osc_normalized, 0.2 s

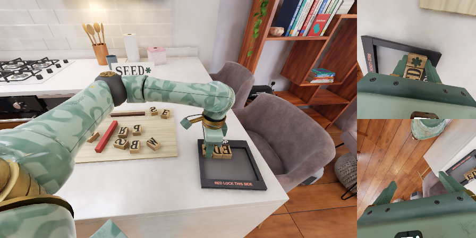R 341 -231 254, 0 0 -100, 0 100 0, 110. L 481 142 31, 0 -1 -100, 85 52 0, 45. Base. Head 34 39. Camera 153 47 433, 64 43 -63, 56 -83 0

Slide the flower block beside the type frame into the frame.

[0.000, 0.000, 0.000, 0.000, 0.000, 0.000, -1.00, 0.003, 0.001, -0.003, 0.002, -0.006, 0.002, -0.09, 0.000, 0.000, 0.000, 0.000, 0.000]
